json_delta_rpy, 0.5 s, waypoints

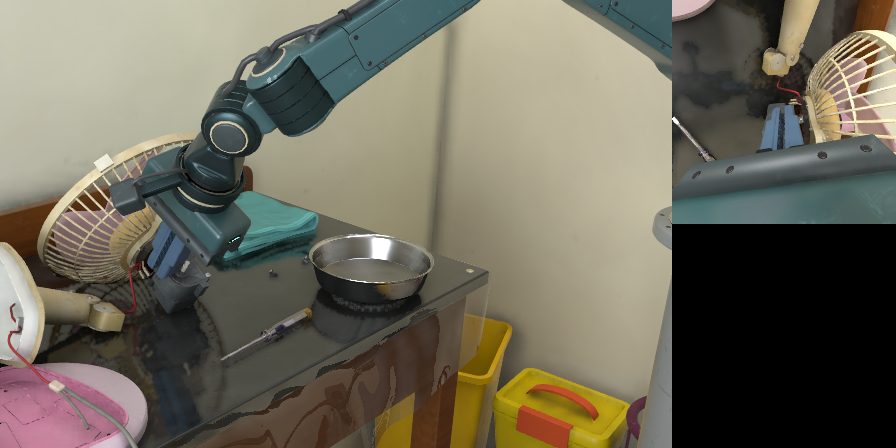R 646 35 72, 37 -44 -82, 67 -48 56, 5. Camera 537 856 426, -8 -93 -35, -100 7 4

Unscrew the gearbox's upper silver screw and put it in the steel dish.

{"arm": {"position": {"x": -0.5, "y": 1.3, "z": -1.0}, "rotation": {"roll": -4.7, "pitch": 7.1, "yaw": 11.8}, "grip": 0.00}}
